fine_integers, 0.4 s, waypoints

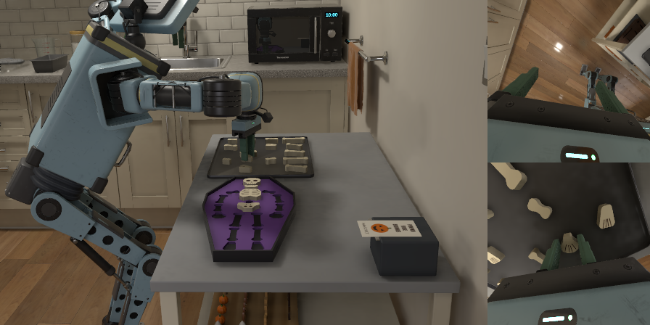R 435 -250 33, 0 0 -100, -72 -69 0, 33. L 377 441 321, 0 0 -100, 0 -100 0, 110. Base. Camera -89 -1840 555, 29 91 -31, 95 -31 -3
43472,-24980,3333,28851,-12379,76,3274,37665,44054,32137,-31415,-19,-5,11000,0,0,0

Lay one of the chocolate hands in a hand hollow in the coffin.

42532,-30373,6647,30227,-8623,131,2901,37649,44060,32144,-31412,-18,-10,11000,0,-24,-2
